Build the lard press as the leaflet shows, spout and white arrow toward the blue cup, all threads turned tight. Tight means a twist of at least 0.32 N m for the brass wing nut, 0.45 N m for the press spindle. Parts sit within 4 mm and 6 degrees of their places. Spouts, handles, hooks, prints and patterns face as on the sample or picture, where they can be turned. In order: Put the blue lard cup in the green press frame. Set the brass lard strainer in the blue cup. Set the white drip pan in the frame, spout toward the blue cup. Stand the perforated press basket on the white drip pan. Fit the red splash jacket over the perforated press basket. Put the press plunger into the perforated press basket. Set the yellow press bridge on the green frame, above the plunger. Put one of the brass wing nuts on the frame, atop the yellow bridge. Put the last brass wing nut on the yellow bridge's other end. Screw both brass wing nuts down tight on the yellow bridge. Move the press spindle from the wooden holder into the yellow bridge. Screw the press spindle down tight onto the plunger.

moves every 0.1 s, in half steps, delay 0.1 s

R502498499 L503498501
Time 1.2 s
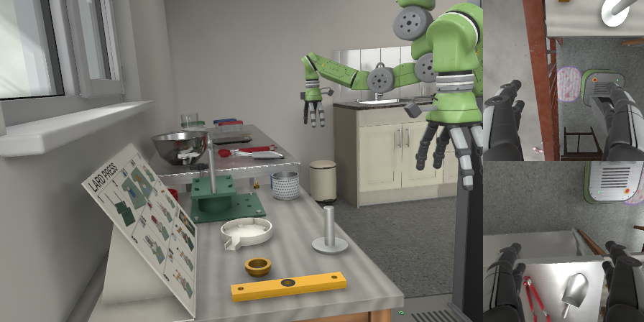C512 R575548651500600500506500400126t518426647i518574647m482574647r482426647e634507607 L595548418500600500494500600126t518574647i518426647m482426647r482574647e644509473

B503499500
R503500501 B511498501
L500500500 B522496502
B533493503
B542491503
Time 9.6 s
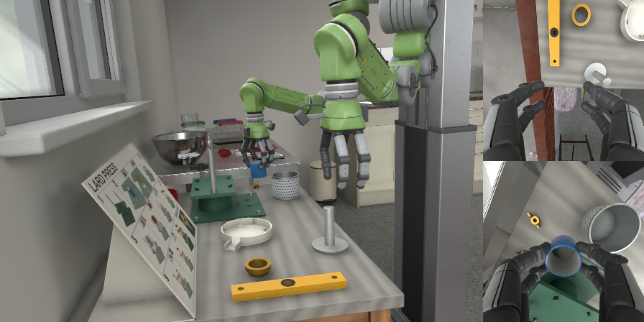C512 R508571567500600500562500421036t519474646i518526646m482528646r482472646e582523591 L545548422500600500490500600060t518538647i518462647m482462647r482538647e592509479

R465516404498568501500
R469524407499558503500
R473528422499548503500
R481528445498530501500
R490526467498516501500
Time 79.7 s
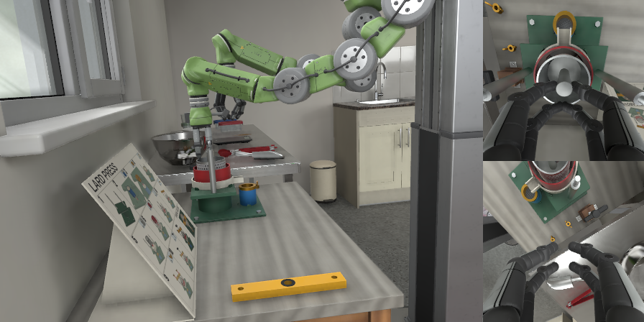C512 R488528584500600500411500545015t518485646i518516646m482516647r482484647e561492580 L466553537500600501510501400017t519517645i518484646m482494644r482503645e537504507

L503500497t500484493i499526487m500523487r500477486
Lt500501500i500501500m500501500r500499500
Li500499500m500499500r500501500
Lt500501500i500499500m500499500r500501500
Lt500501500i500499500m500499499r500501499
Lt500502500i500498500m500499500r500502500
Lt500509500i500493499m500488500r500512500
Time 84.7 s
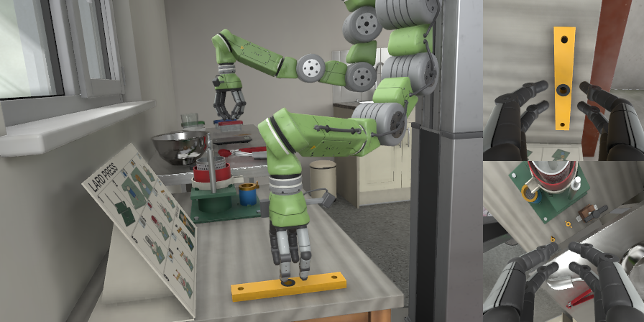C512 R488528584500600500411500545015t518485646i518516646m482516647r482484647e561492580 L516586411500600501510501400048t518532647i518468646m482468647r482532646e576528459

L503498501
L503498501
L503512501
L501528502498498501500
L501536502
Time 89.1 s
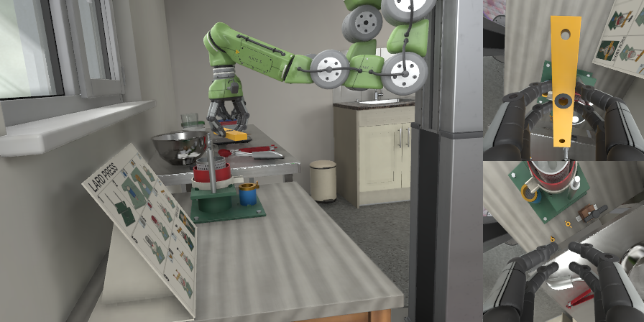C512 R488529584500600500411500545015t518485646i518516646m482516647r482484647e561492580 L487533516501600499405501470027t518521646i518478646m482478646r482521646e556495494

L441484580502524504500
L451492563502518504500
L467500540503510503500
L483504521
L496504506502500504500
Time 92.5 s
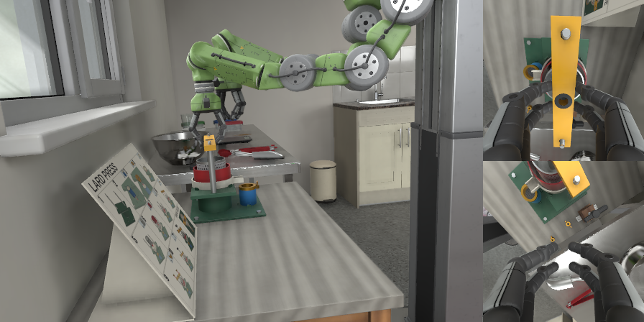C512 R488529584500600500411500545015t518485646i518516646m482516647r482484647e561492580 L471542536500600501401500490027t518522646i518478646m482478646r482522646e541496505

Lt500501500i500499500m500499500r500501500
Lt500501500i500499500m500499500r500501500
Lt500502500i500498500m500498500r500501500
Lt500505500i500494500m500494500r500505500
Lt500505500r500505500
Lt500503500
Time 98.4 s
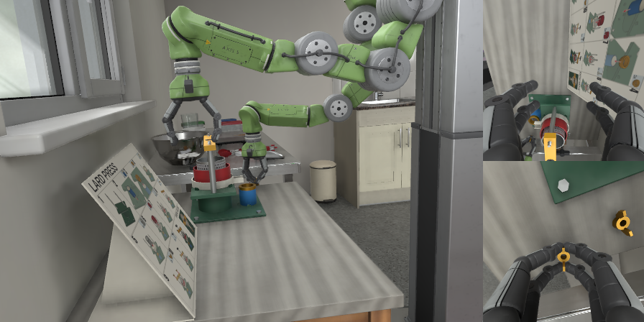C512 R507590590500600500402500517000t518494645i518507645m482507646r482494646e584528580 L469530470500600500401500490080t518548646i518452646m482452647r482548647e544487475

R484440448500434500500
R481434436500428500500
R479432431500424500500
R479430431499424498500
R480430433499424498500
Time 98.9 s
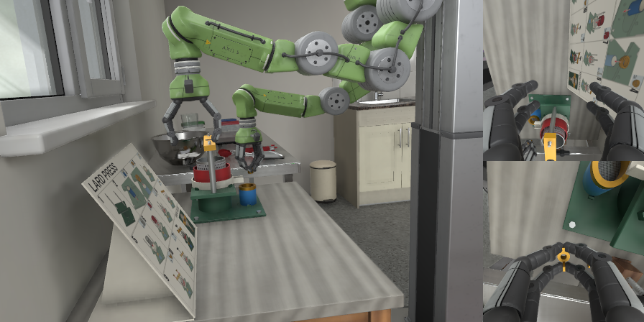C512 R502574575500600500410500456000t518494645i518507645m482507646r482494646e580521577 L469530470500600500401500490080t518548646i518452646m482452647r482548647e544487475

R479430435500424500500
R480430439500424500500
R484430442500424500500
R484432444497426499500
R483434446497426499500
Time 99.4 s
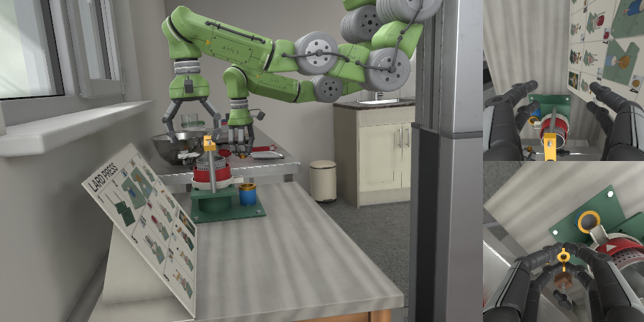C512 R496556558500600501459500409000t518494645i518507645m482507646r482494646e572510572 L469530470500600500401500490080t518548646i518452646m482452647r482548647e544487475

R480436448500424500500
R478438444500424500500
R475440441500424500500
R473444438498426501500
R469450433498424501500
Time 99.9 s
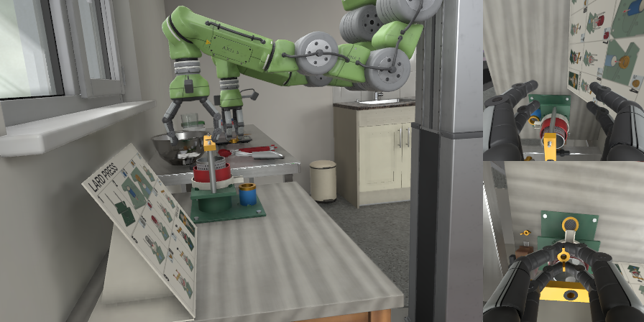C512 R490540543501600500527500404000t518494645i518507645m482507646r482494646e563496565 L469530470500600500401500490080t518548646i518452646m482452647r482548647e544487475

R464454426498424501500
R458462422498426501500e443462453 Le496498500
R455470421499428503500
R458480429499436503500
R467488443499448503500
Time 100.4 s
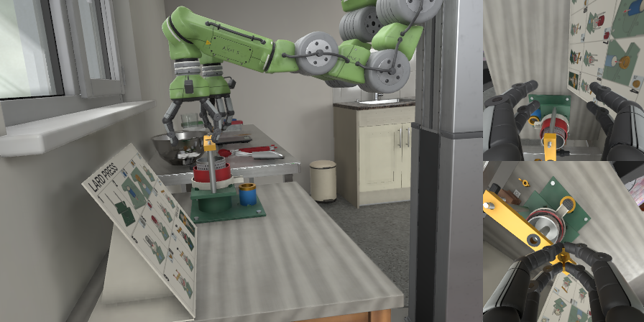C512 R479530523501600500581499442000t518494645i518507645m482507646r482494646e550483554 L469530469500600500401500490080t518548646i518452646m482452647r482548647e544487475

R479502461499468503500
R488510477
R494512492498498501500
R500508500
R501504502
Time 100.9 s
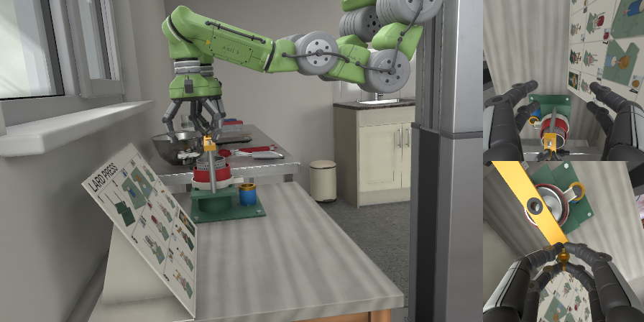C512 R473531515501600500591500459000t518494645i518507645m482507646r482494646e543479548 L469530469500600500401500490080t518548646i518452646m482452647r482548647e544486475

hold
R503500503
hold
hold
hold
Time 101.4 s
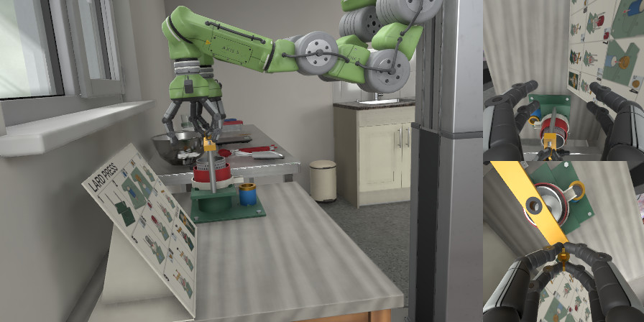C512 R473532515500600500591500458000t518494645i518507645m482507646r482494646e543480548 L469530469500600500401500490080t518548646i518452646m482452647r482548647e544486475

hold
hold
R504498505
hold
hold
Rt500528481i500459467m500458467
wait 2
R503506503
R503516503
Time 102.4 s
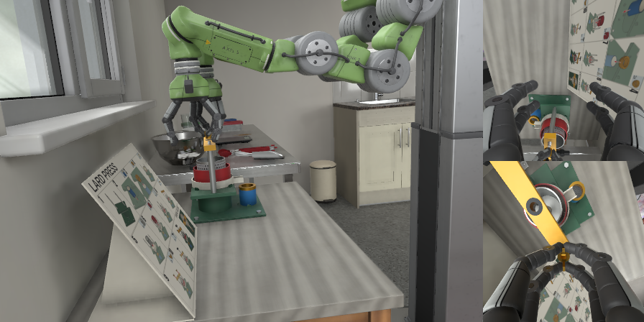C512 R474532515500600500591500458000t518494645i518507645m482507646r482494646e543480548 L469530469500600500401500490080t518548646i518452646m482452647r482548647e544486475

R503518503
R502510504
R503506503
hold
hold
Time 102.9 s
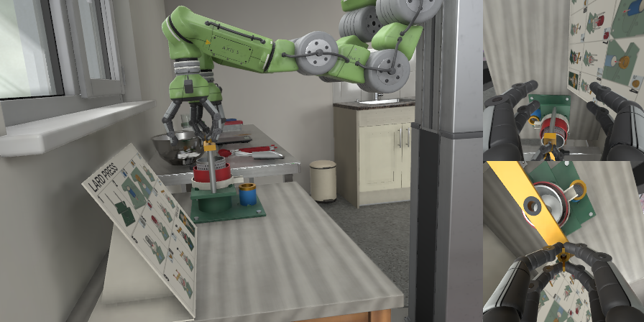C512 R473535515500600500591500458000t518494645i518507645m482507646r482494646e543482548 L469530469500600500401500490080t518548646i518452646m482452647r482548647e544486475

hold
R505502502500526500500
R505502502500554500500
R505502502500582500500
R505502502500604500500
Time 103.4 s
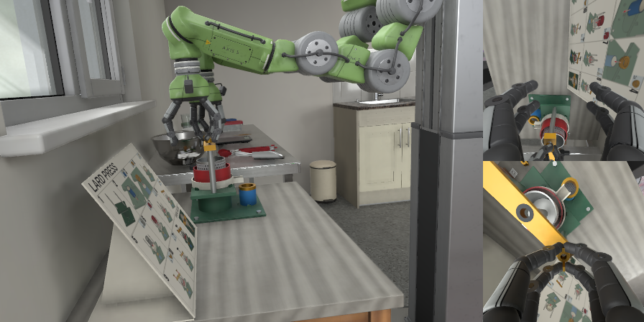C512 R473535515500600500578500437000t518494645i518507645m482507646r482494646e543483548 L469530469500600500401500490080t518548646i518452646m482452647r482548647e544486475

R505502502500614500500
R504502500500616500500
R503502501500616500500
R503502501500616500500
R503502501500616500500
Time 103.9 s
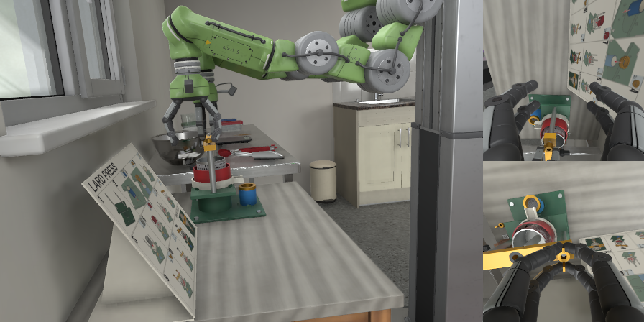C512 R474535515500600500487500401000t518494645i518507645m482507646r482494646e542489547 L469530469500600500401500490080t518548646i518452646m482452647r482548647e544486475

R503502501500618500500
R503502503500616500500
R503502503500616500500
R503502503500616500500
R503504503500612500500t500522487i500467477m500466477r500534477
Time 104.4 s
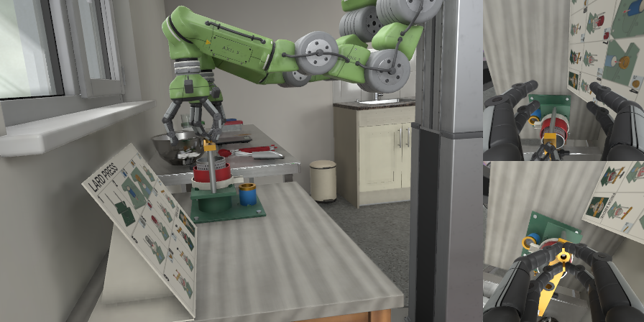C512 R473535515500600500408500462000t518494645i518507645m482507646r482494646e541494547 L469530469500600500401500490080t518548646i518452646m482452647r482548647e544486475

R503504503500596500500t500508496i500487494m500487494r500513494
R503504503500572500500t500499500i500500501m500500501r500500501
R503504503500540500500t500499500i500501500m500501500r500499500
Rt500499500i500502500m500501500r500498500
Rt500499499i500502499m500501499r500498499
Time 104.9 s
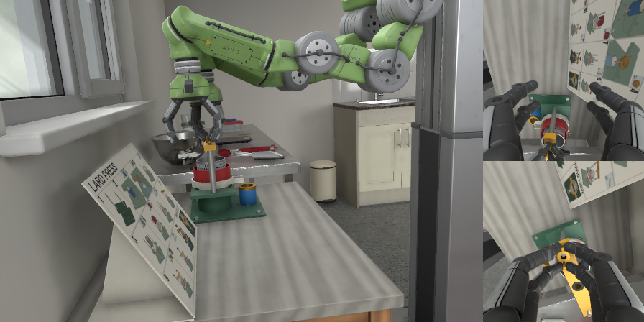C512 R473535515500600500403500524001t518491646i518508646m482510647r482492647e540497546 L469530469500600500401500490080t518548646i518452646m482452647r482548647e544486475

Rt500495500i500506500m500505500r500493500
R503498503500502500500t500493500m500506499r500493500
Rt500494501i500505501m500506500
R503486503t500498501i500503501m500503500
R503470503
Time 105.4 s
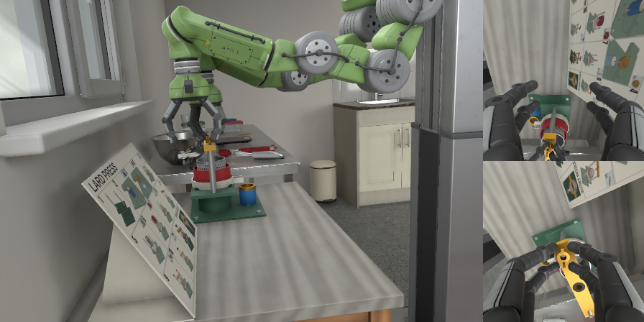C512 R473536515500600500403500525014t518484646i518514646m482516646r482485646e540497546 L469530469500600500401500490080t518548646i518452646m482452647r482548647e544486475

R506460513500496500500
R510460533500490500500i500501500
R515470559500486500500
R518482588499482503500
R524496607499480503500
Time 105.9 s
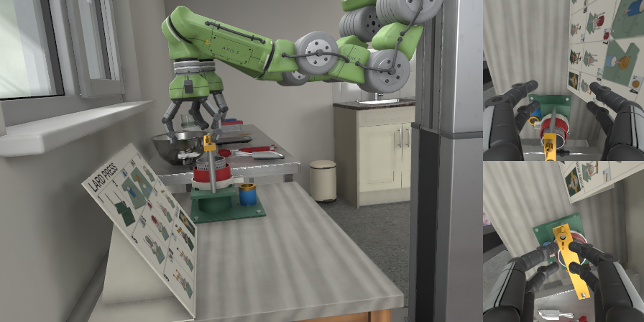C512 R475528523499600500402499518015t518484646i518516646m482516646r482484646e541493550 L469530469500600500401500490080t518548646i518452646m482452647r482548647e544486475

R528508616501480502500
R528520616501478502500
R529530614502478504500
R529538612502476504500
R526544611503476503500
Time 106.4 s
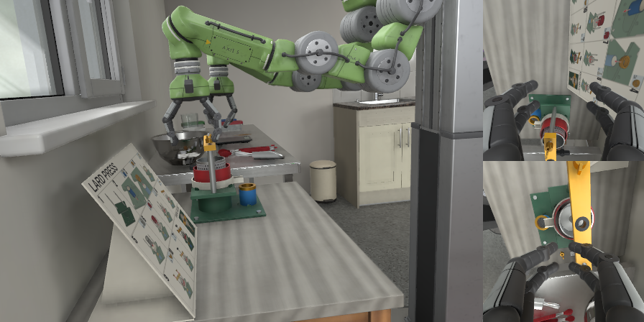C512 R482532552495600499400495499015t518484646i518516646m482516646r482484646e553499566 L469530470500600500401500490080t518548646i518452646m482452647r482548647e544486475

R518544608503474503500
R509538601502472504500
R500540585502476504500
R492550562503480503500
R490570542503486501500
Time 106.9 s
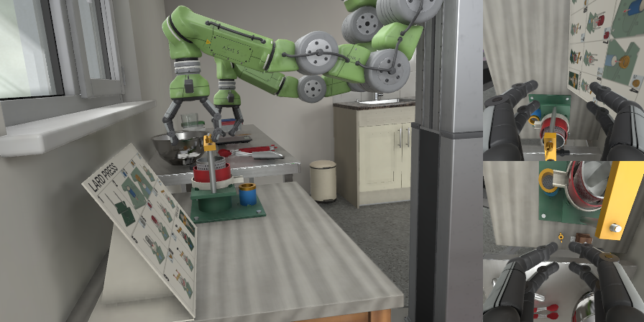C512 R484543578492600499403492476015t518484646i518516646m482516646r482484646e560509577 L469530470500600500401500490080t518548646i518452646m482452647r482548647e544486475

R489592524503490501500
R493610514501494502500
R497614508
R500606504
R501590502
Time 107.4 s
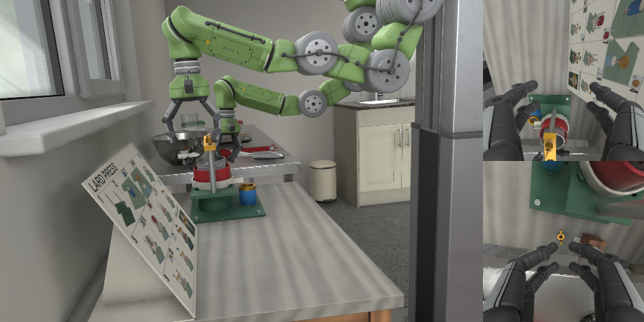C512 R481570583492600499405492469015t518484646i518516646m482516646r482484646e561522580 L469530470500600500401500490080t518548646i518452646m482452647r482548647e544486475

R502568499
R504546498
R504526498
R503514501
R503506501
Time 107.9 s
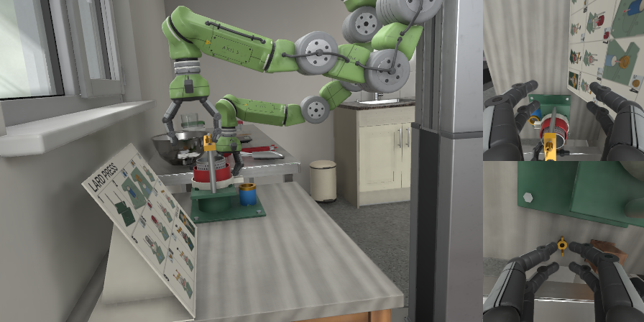C512 R481584583492600499405492469015t518484646i518516646m482516646r482484646e563527580 L469530470500600500401500490080t518548646i518452646m482452647r482548647e544486475

R502502499
R502500499
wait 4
R502498499
R501498497
hold
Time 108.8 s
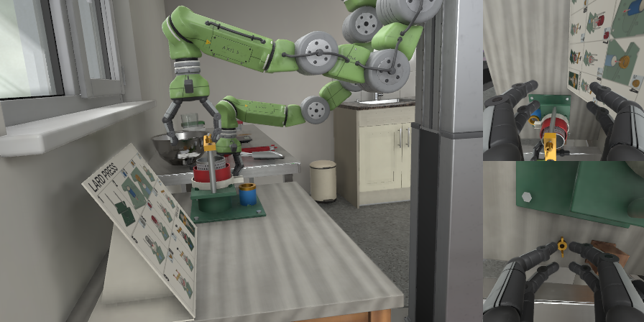C512 R481585583492600499405492469015t518484646i518516646m482516646r482484646e564528580 L469530470500600500401500490080t518548646i518452646m482452647r482548647e544486475

hold
hold
R502514499500500496500
R502530499501500493500
R502538499502500490500
R500536500502500490500t500502500i500498500m500498500r500502500
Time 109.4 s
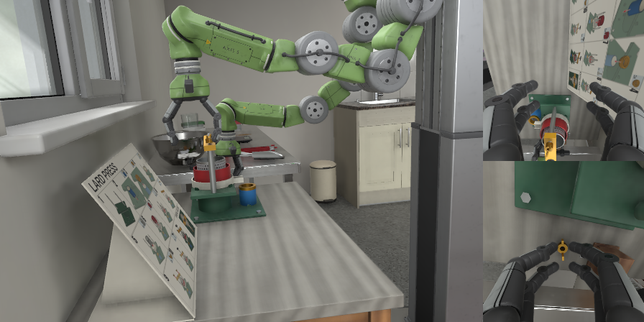C512 R481588583495600499405495469015t518484646i518516646m482516646r482484646e562527580 L469530470500600500401500490080t518548646i518452646m482452647r482548647e544486475

R500526500501500493500t500505500i500495500m500496500r500504500
R503514501r500504500
R503504501t500505500i500495500m500496500r500504500
R503500501t500505500i500495500m500496500r500505500
R503498501500500500500i500495500m500496500
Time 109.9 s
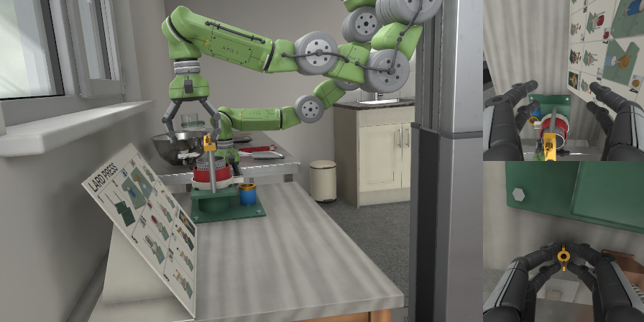C512 R481594583500600500405500469006t518489646i518511647m482512646r482488646e559526580 L469530470500600500401500490080t518548646i518452646m482452647r482548647e544486475

Rt500505500i500495500m500496500r500505500
Rt500499500i500500499m500496500r500505500
Rt500506497i500490495m500492496r500508496
Rt500519489i500472484m500475485r500525485
Rt500530481i500459471m500461471r500538471
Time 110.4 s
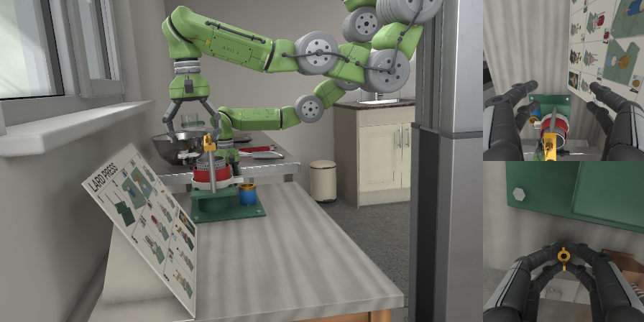C512 R481594583500600500405500469001t518492647i518509647m482509647r482492647e558526580 L469530470500600500401500490080t518548646i518452646m482452647r482548647e544486475

Rt500532478i500457466m500458467r500541466
Ri500458467m500459469r500541468
hold
hold
R508480499
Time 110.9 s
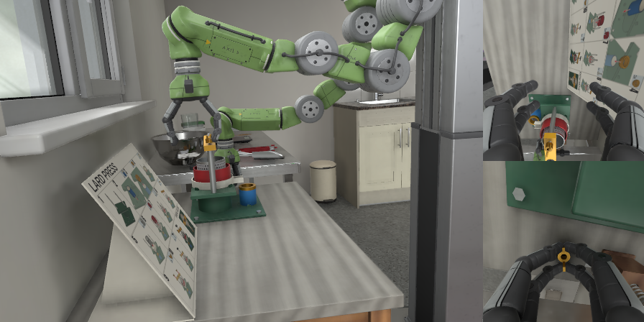C512 R481594583500600500405500469000t518494646i518507646m482507645r482494645e558526580 L469530470500600500401500490080t518548646i518452646m482452647r482548647e544486475

R521460498
R543446494500492500500
R566440491500482500500
R581428487499462498500
R582416482499442498500
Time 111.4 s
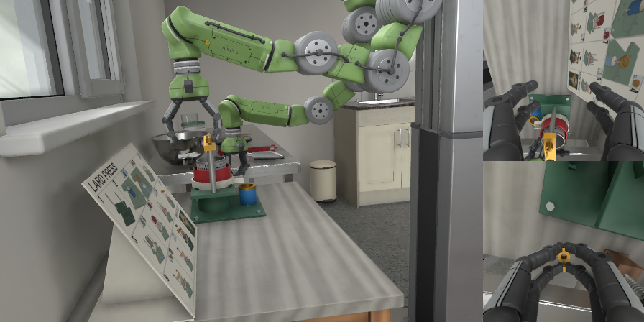C512 R491582581499600500408499461000t518494646i518507646m482507645r482494645e567528579 L469530470500600500401500490080t518548646i518452646m482452647r482548647e544486475

R559406479501430497500
R531402476501426497500
R495398474501424497500
R469398474501422497500
R449398472499422498500
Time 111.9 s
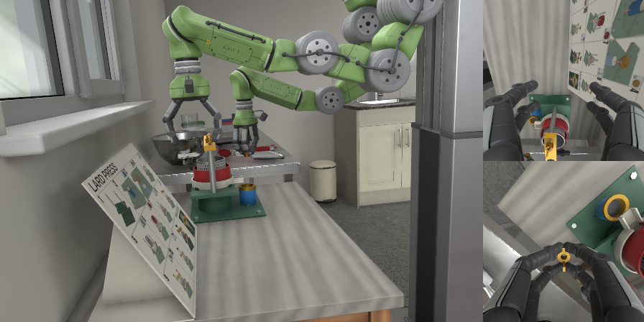C512 R499557575499600500450500413000t518494646i518507646m482507645r482494645e575520577 L469530470500600500401500490080t518548646i518452646m482452647r482548647e544486475

R435402471499424498500
R428408470500424500500
R426418469500424500500
R430434469500424500500
R436450469501426502500
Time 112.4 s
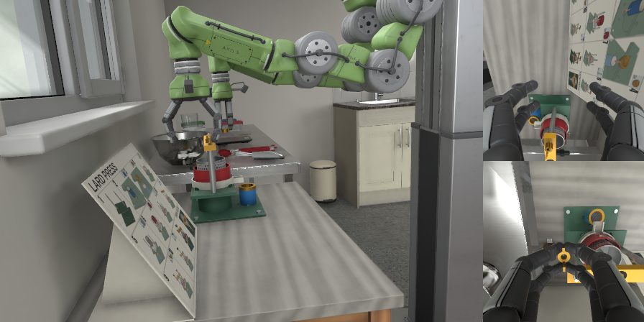C512 R481534567501600500518500402000t518494646i518507646m482507645r482494645e556497574 L469530470500600500401500490080t518548646i518452646m482452647r482548647e544486475

R449472472499436503500
R464490476499450503500e465466489 Le496502500
R477508482499472503500e476488491
R488518488
R496520495
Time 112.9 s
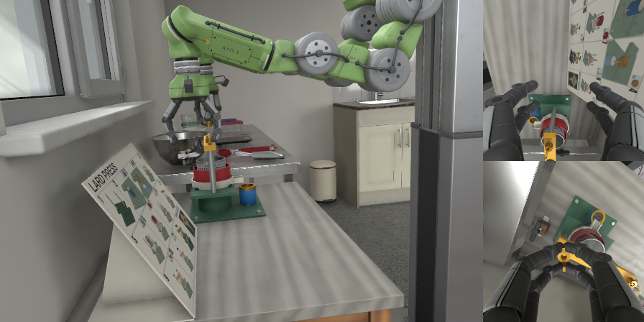C512 R469530561500600500558500418000t518494646i518507646m482507645r482494645e545485570 L469530470500600500401500490080t518548646i518452646m482452647r482548647e544487475

R500512500
R503508501500500500500
hold
hold
hold
R503508503
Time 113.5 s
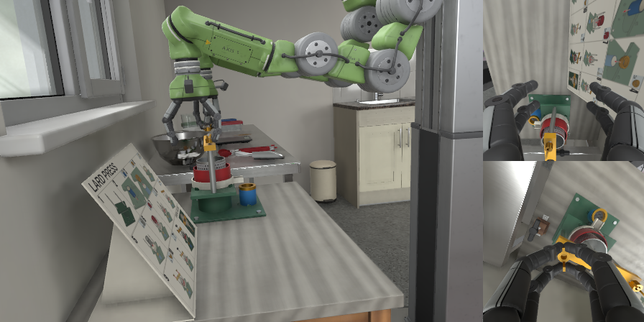C512 R469532560500600500558500418000t518494646i518507646m482507645r482494645e544487570 L469530470500600500401500490080t518548646i518452646m482452647r482548647e544487475

R503516503
R503518503
R503512503
hold
hold
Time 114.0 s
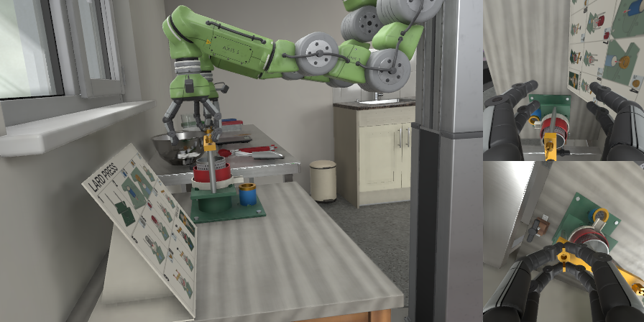C512 R469534561499600500558500418000t518494645i518507646m482507645r482494645e544489570 L469530469500600500401500490080t518548646i518452646m482452647r482548647e544487475

hold
R503498501
R504488500
R503486501
R503488501
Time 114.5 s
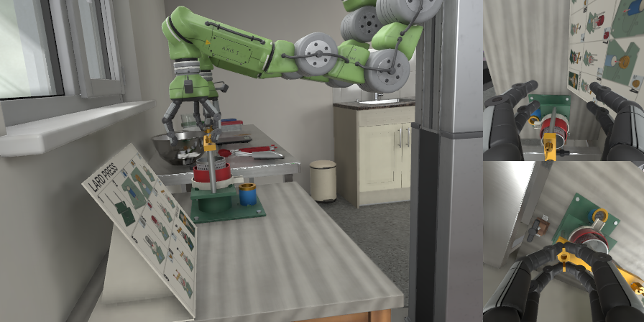C512 R469533560500600500558500418000t518494645i518507646m482507645r482494645e544488570 L469530470500600500401500490080t518548646i518452646m482452647r482548647e544487475

R504492500
hold
hold
hold
R503508501
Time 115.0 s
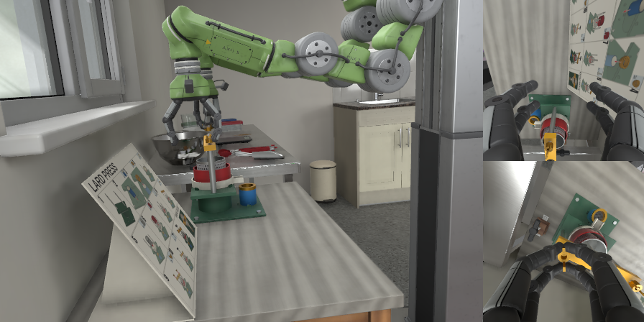C512 R469532560500600500558500418000t518494645i518507646m482507645r482494645e544487570 L469530470500600500401500490080t518548646i518452646m482452647r482548647e544487475

R503516503
R503518503
R503512503
hold
hold
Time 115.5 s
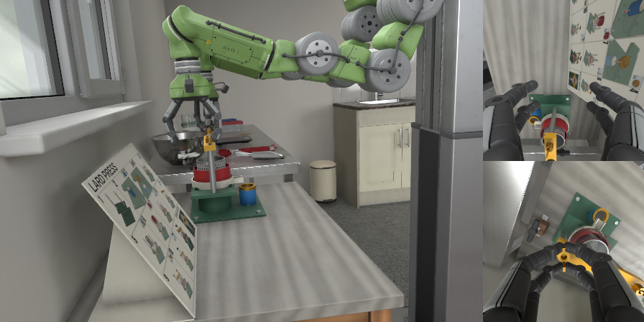C512 R469534560499600500558500418000t518494645i518507646m482507645r482494645e544489570 L469530469500600500401500490080t518548646i518452646m482452647r482548647e544487475

hold
R503506503
R503502503
R503498503
hold
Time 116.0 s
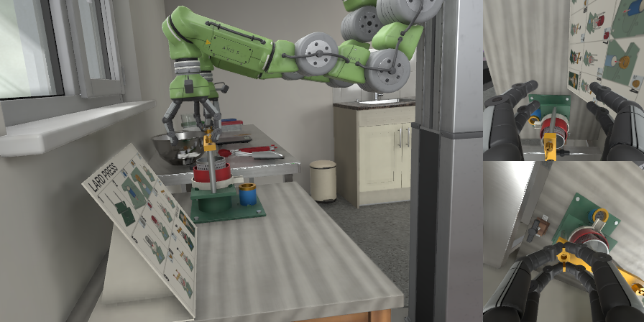C512 R469534561500600500558500418000t518494645i518507646m482507645r482494645e544489570 L469530469500600500401500490080t518548646i518452646m482452647r482548647e544487475

R503498503
hold
hold
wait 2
R503502501
R503506501
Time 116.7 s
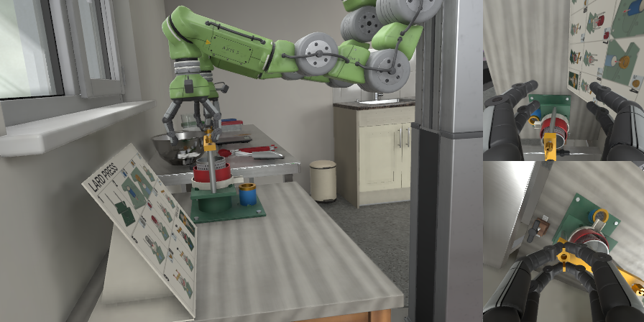C512 R469534561500600500558500418000t518494645i518507646m482507645r482494645e544489570 L469530470500600500401500490080t518548646i518452646m482452647r482548647e544487475

R503508503
hold
hold
R504502500500524500500 L505496511501488502500
R504502500500554500500 L507492525500474504500
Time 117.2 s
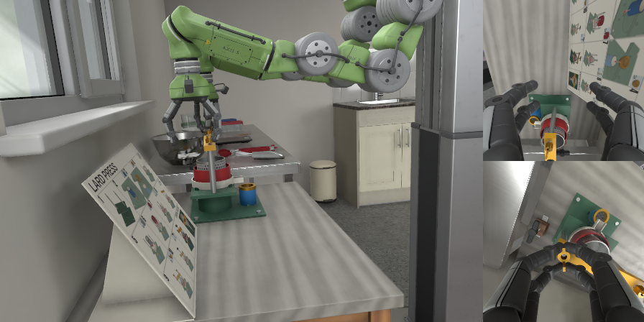C512 R469535561500600500556500417000t518494645i518507646m482507645r482494645e544489570 L469530470500600500401500489080t518548646i518452646m482452647r482548647e544487475

R504502500501584502500 L509488535499458509500
R504502500501604502500 L512486543500446515500
R504504498498614501500 L513486546503434523500
R504504498498616501500 L514486548508426529500
R504502498500616500500e493514499 L514486548514420533500e520540511
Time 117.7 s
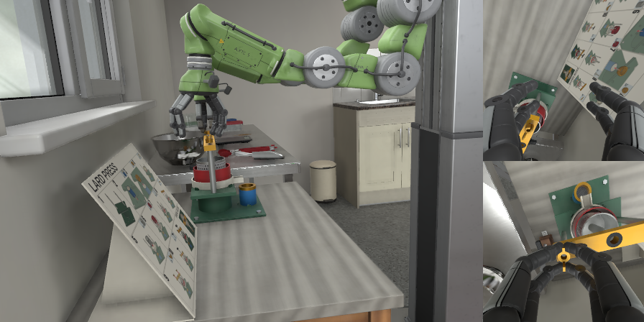C512 R469535561500600500476500403000t518494645i518507646m482507645r482494645e543494570 L471527480486599499417487445080t518548646i518452646m482452647r482548647e550495479

R502502499500616500500 L513486546517420534500
R502504499500616500500 L514488548521422534500
R502502499501616502500e502494499 L515494550526424535500e531570521
R502504499501614502500 L512500549528430529500
R502504499500616500500e497498499 L513506546527440523500e513532510
